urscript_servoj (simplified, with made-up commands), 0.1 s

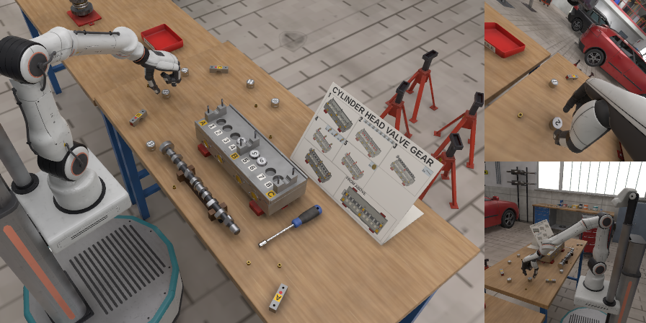R joints -25 -5 127 -46 35 49, 537 169 56, 0 0 -100, 100 -8 0, 30, tips 21 31 176, 21 103 178, 9 62 105, -14 57 94, -30 55 85. Torso joints 377. Base. Camera -123 -1041 1178, 43 49 -76, 75 -66 0
servoj([-0.4347, -0.0841, 2.2149, -0.7996, 0.6083, 0.8469])
rq_move(199)
set_thumb([0.021, 0.031, 0.176])
set_index([0.021, 0.103, 0.178])
set_middle([0.009, 0.062, 0.105])
set_ring([-0.014, 0.057, 0.094])
set_little([-0.030, 0.055, 0.085])
set_torso([0.377])
set_base([0.000, 0.000, 0.0000])

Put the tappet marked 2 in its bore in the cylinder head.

servoj([-0.4373, -0.0711, 2.2293, -0.8248, 0.5847, 0.8907])
rq_move(214)
set_thumb([0.021, 0.038, 0.177])
set_index([0.021, 0.092, 0.178])
set_middle([0.008, 0.061, 0.105])
set_little([-0.030, 0.055, 0.084])
